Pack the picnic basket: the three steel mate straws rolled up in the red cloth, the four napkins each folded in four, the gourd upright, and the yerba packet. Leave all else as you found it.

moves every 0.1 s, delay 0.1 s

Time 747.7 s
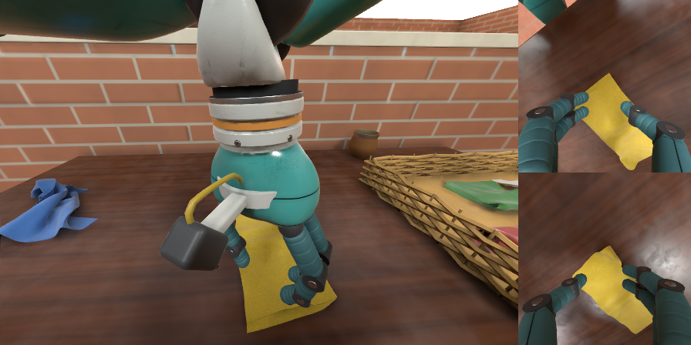C528 R507546331504600499586496449050t500466646i512533647m488533647e559458291 L502546282505600498414506551045t500532645i512470647m488470647e425480289 E500529

R513499496500515502500 L494499505501515502500t500501500i500499500m500499500
R512499496500515502500 L494499505501516502500i500499500m500499500
R511499495500516501500 L494500505500516502500t500501500i500499500
R510499493501516501500 L495500507500515501500
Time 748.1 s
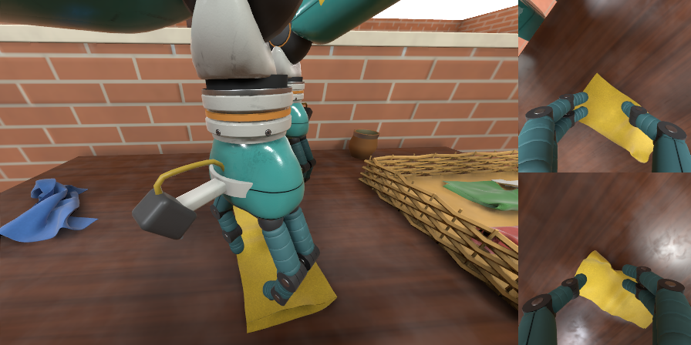C528 R513545329501600498572498430050t500466646i512533647m488533647e566456291 L499545284502600499429502570047t500533645i512469647m488469647e424478289 E500529

R509500491501515501500 L495500508501515500500
R509500489500515500500e509490497 L494499510501516500500t500501500i500499500m500499500
R509500486500516500500e508489497 L495499512500516501500
R507500484500516500500 L495500514500515501500
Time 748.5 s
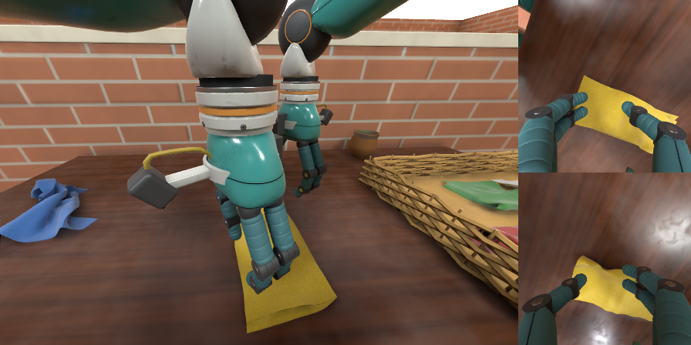C528 R517545325501600499553499415050t500466646i512533647m488533647e571452289 L497545288501600499447501585048t500533645i512468647m488468647e422476289 E500529

R506500482500515500500 L496500516501515500500
R504501479500515500500 L496501520501515500500i500499500m500499500
R500503476499516500500 L497502524500515500500
R498505476499514500500 L498504524500514500500
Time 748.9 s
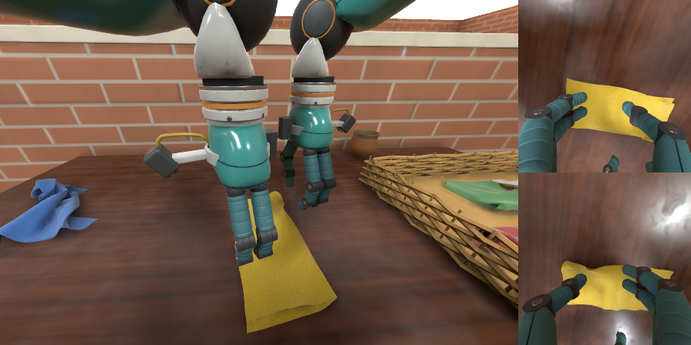C528 R519545316500600500531499405050t500466646i512533647m488533647e575448288 L495545296500600499468501595049t500534645i512467647m488467647e421475289 E500529

R496505480499510500500 L499505521500510500500
R497503486499505500500 L499504514500506500500
L500502506
hold
